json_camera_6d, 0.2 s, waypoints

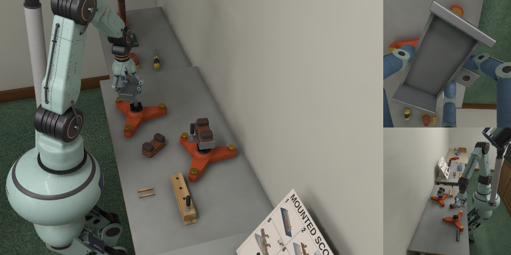R -268 -159 1706, -1 74 67, -98 -14 14, 56, tips 0 -52 146, 24 17 145, -20 17 143. Base. Camera 1237, 1 -74 -67
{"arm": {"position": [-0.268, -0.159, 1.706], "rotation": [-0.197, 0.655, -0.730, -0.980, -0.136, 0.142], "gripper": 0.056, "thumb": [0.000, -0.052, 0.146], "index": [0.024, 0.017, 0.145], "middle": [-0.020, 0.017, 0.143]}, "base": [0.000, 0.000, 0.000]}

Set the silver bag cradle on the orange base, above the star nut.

{"arm": {"position": [-0.308, -0.160, 1.751], "rotation": [0.268, 0.651, -0.710, -0.963, 0.171, -0.207], "gripper": 0.040, "thumb": [0.000, -0.016, 0.138], "index": [0.023, -0.004, 0.140], "middle": [-0.018, -0.006, 0.137]}, "base": [0.000, 0.000, 0.000]}
